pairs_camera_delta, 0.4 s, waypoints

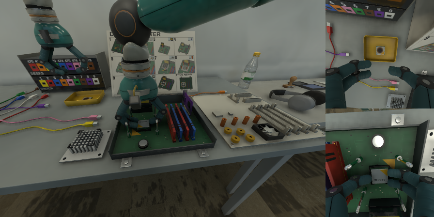R -57 47 325, 0 83 55, -99 7 -12, 30, tips 0 -25 130, 12 23 130, -12 23 130. L -336 -130 402, -3 79 61, 98 -10 17, 33, tips 0 26 130, 12 -24 131, -12 -25 131. Base. Head -8 33. Camera 234, 0 -84 -54

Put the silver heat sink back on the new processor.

R: position x=+1 y=-60 z=-42 rotation rx=+0.0 ry=+0.0 rz=-0.1 grip=+2 thumb thumb_x=+0 thumb_y=+0 thumb_z=+0 index index_x=+0 index_y=+1 index_z=+1 middle middle_x=+0 middle_y=+1 middle_z=+1 | L: position x=+0 y=+0 z=+0 rotation rx=-0.1 ry=-0.1 rz=+0.0 grip=-1 thumb thumb_x=+0 thumb_y=+0 thumb_z=+0 index index_x=+0 index_y=+0 index_z=+0 middle middle_x=+0 middle_y=+0 middle_z=+0 | base forward=+0 left=+0 turn_left=+0.0
